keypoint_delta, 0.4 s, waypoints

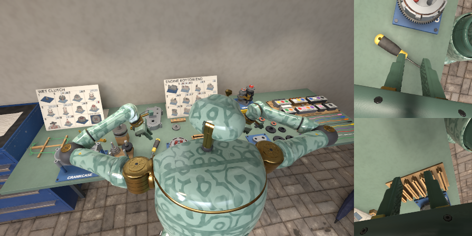R 345 731 670, -34 94 2, -5 1 -100, 34. L -158 693 625, 40 91 7, 15 0 -99, 25. Base. Camera 865, 0 67 75, 100 1 0

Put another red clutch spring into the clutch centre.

R666502483536500528487499542 L500500500499500500499500500 B500500500
